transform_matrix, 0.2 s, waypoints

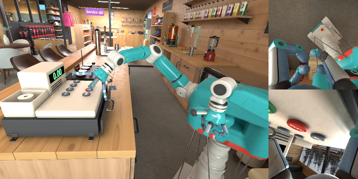R 572 -579 130, 70 -22 -68, 52 80 28, 126, tips 0 -105 99, 104 0 101, 0 104 100, -104 0 100. L 351 -41 34, 0 0 -100, 0 -100 0, 6, tips 0 0 123, 19 0 91, 0 -19 91, -19 0 91. Camera 914 17 432, -70 -59 -41, -66 75 5
right matrix: -0.485 0.522 0.701 0.572 0.554 0.804 -0.216 -0.579 -0.677 0.284 -0.679 0.130; gripper: 0.126; thumb: 0.000 -0.105 0.099; index: 0.104 0.000 0.101; middle: 0.000 0.104 0.100; ring: -0.104 0.000 0.100
left matrix: 1.000 0.000 -0.001 0.351 0.000 -1.000 -0.002 -0.041 -0.001 0.002 -1.000 0.034; gripper: 0.006; thumb: 0.000 0.000 0.123; index: 0.019 0.000 0.091; middle: 0.000 -0.019 0.091; ring: -0.019 0.000 0.091

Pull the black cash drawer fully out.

right matrix: -0.564 0.453 0.690 0.567 0.496 0.854 -0.156 -0.567 -0.660 0.254 -0.707 0.112; thumb: 0.000 -0.106 0.097; index: 0.106 0.000 0.098; middle: 0.000 0.105 0.099; ring: -0.105 0.000 0.099
left matrix: 1.000 0.000 -0.001 0.352 0.000 -1.000 0.000 -0.042 -0.001 0.000 -1.000 0.034; thumb: 0.000 0.000 0.124
